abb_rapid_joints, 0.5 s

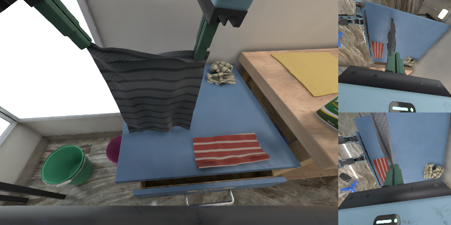R joints 142 24 -77 95 -71 101 -19, 475 -63 436, 10 12 -99, 99 8 11, 2. L joints 143 45 -73 105 116 -96 -17, 455 157 468, 13 -33 -93, 99 9 10, 1. Torso joints 357. Base. Head 0 52. Camera 206 0 572, 62 0 -79, 0 -100 0
T_ROB_R: MoveAbsJ [142.4,24.2,-77.3,95.3,-71.3,100.8,-19.0], vmax, fine, tool0;
T_ROB_R: g_MoveTo 2.3;
T_ROB_L: MoveAbsJ [142.8,45.1,-72.6,105.1,116.2,-95.5,-17.1], vmax, fine, tool0;
T_ROB_L: g_MoveTo 1.5;
Set_torso [357.2];
Set_base [0.0,0.0,0.0];
Set_head [0.0,51.9];

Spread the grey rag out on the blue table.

T_ROB_R: MoveAbsJ [143.7,24.2,-76.7,95.1,-69.5,102.0,-18.4], vmax, fine, tool0;
T_ROB_R: g_MoveTo 4.2;
T_ROB_L: MoveAbsJ [144.1,44.5,-71.7,104.4,118.0,-97.0,-16.0], vmax, fine, tool0;
T_ROB_L: g_MoveTo 0.0;
Set_base [-0.2,0.0,0.0];
